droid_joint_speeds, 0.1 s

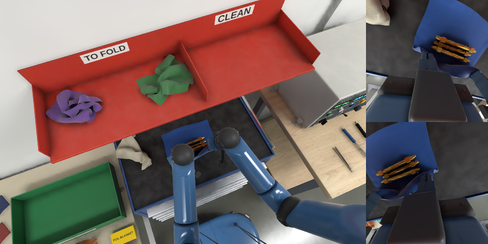R joints -20 8 106 -5 -99 29, 510 -78 70, 26 0 -96, -18 -98 -5, 4. L joints -19 8 106 -5 -99 28, 513 88 72, 27 0 -96, 18 -98 5, 4. Torso joints 841. Base. Camera 238 157 991, 42 -14 -90, -37 -93 -2

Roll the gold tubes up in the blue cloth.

[0.06, 0.03, -0.02, 0.07, -0.02, -0.04, 0.95, 0.00, 0.04, -0.04, 0.00, 0.00, 0.00, 0.96, 0.000, 0.000, 0.000, 0.00]
